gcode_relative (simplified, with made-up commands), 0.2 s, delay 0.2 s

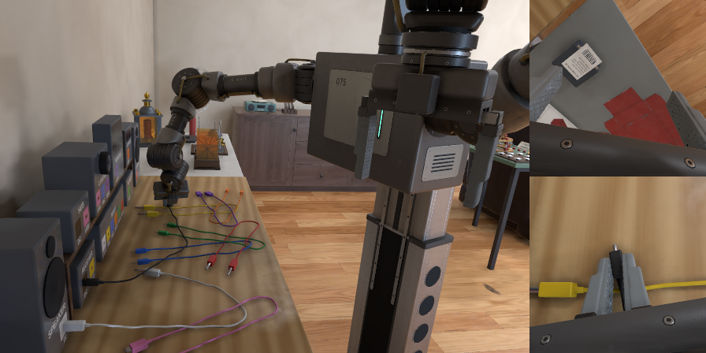R 386 -612 16, -9 -66 -74, -99 13 0, 12. L 414 397 414, 0 0 -100, -34 94 0, 110. Base. Camera 768 669 534, -49 -82 -29, -86 50 6

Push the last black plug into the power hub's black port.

T1 G91 G1 X3.6 Y22.6 Z26.9 A1.0 B-0.1 C2.1 S0.0
